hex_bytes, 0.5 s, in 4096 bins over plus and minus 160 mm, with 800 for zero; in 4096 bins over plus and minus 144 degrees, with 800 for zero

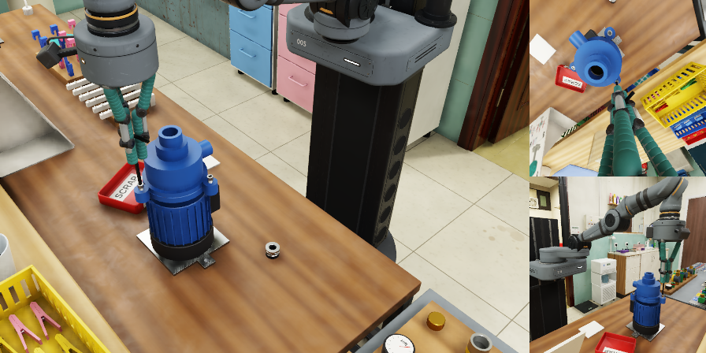R -187 503 655, -1 100 -1, 71 0 -70, 4. Base. Camera 732, 1 64 77, 100 -1 0

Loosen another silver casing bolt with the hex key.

7FD8088387FF7FC60EFFF800800800
